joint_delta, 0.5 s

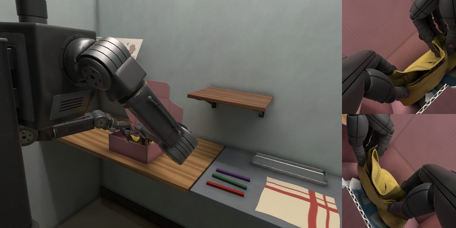R joints 31 31 -64 95 4 -37 51, 533 -40 68, 27 19 -94, 86 40 33, 1, tips 14 30 106, 19 44 106, 4 45 106, -10 38 101, -23 40 92. L joints 8 12 -29 95 3 -37 17, 540 51 68, 35 -18 -92, -87 29 -39, 1, tips 13 -32 105, 21 -46 107, 3 -45 107, -11 -38 103, -23 -40 92. Torso joints 822. Base. Camera -332 -563 528, 87 39 -29, 42 -90 7

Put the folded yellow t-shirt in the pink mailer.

R520499478497560465481499t503531486i497483492m501491495r500499499l500501500 L515515484499543453491499t503469484i495518492m501511495r500500500l500500500 B500500500
